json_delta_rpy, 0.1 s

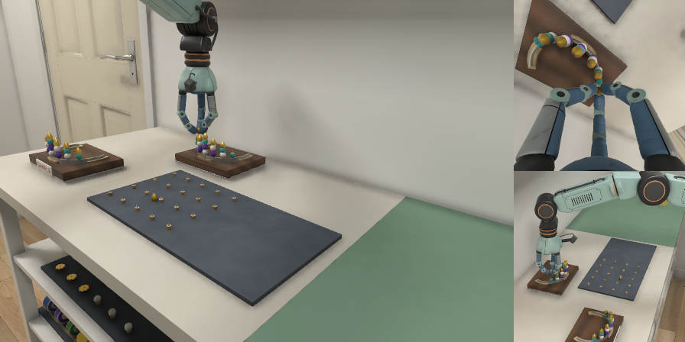R 638 258 86, 0 0 -100, -14 99 0, 7, tips 0 -12 146, 10 6 146, -10 6 146. Base. Camera 57 -414 303, 72 60 -35, 65 -76 4

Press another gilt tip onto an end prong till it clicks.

{"arm": {"position": {"x": 0.4, "y": -0.1, "z": -3.7}, "grip": 0.00}}
